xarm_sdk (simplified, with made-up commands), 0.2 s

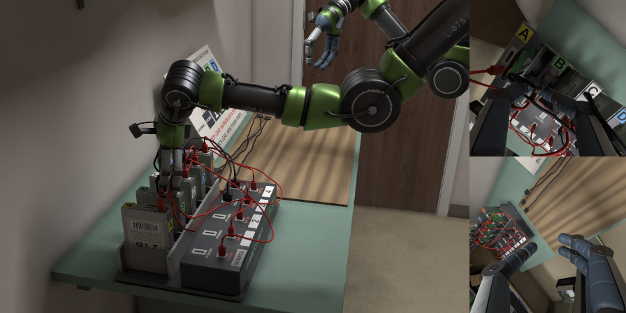R 469 -222 322, 27 27 -92, -52 -77 -38, 32, tips 0 -25 145, 12 24 146, -12 24 147. L 722 272 175, 11 17 -98, 56 -83 -8, 10, tips 0 -3 138, 12 -17 144, -12 -43 147. Base. Camera 314 1166 690, 24 -87 -43, -96 -26 -2
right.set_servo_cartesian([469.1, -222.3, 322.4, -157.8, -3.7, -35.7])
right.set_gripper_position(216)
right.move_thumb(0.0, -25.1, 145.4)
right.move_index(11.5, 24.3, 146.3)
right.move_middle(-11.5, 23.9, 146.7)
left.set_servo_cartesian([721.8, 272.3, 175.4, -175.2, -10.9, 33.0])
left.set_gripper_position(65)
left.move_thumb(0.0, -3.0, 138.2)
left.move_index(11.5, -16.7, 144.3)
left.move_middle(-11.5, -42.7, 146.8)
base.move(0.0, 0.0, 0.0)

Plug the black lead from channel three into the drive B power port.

right.set_servo_cartesian([470.1, -221.7, 322.2, -157.8, -3.6, -35.7])
right.move_thumb(0.0, -25.2, 145.4)
right.move_index(11.5, 23.6, 146.4)
right.move_middle(-11.5, 24.4, 146.4)
left.set_servo_cartesian([719.1, 273.0, 164.3, -175.6, -11.3, 33.0])
left.set_gripper_position(0)
left.move_thumb(0.0, -22.3, 123.8)
left.move_index(11.5, 13.5, 128.7)
left.move_middle(-11.5, -42.3, 146.7)
base.move(0.0, 0.1, 0.0)
